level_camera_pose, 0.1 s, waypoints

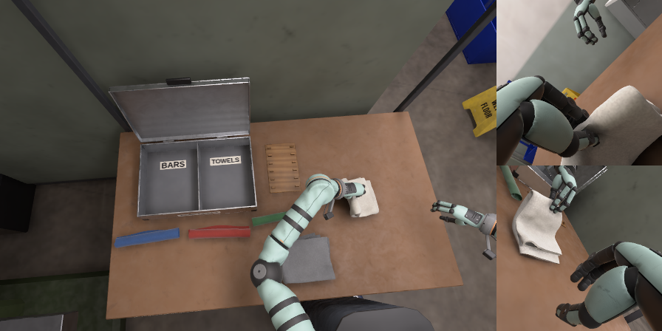R 629 929 175, -26 94 22, -72 -34 61, 28, tips 13 19 104, 18 60 105, 3 59 105. L 368 943 243, 36 93 8, -92 37 -17, 3, tips 13 -26 105, 19 -42 105, 3 -42 106. Base. Camera 1891, 0 94 35, 100 0 0
R657732294474594522428466561028t500500500i500500500m500500500 L592736311536593508408537483003t500500500i500500500m500500500 B500500500

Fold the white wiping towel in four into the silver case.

R657732294474594522429466561028i500501500 L588741311545589509412545484000t504465483i496524486m502513492 B501500500
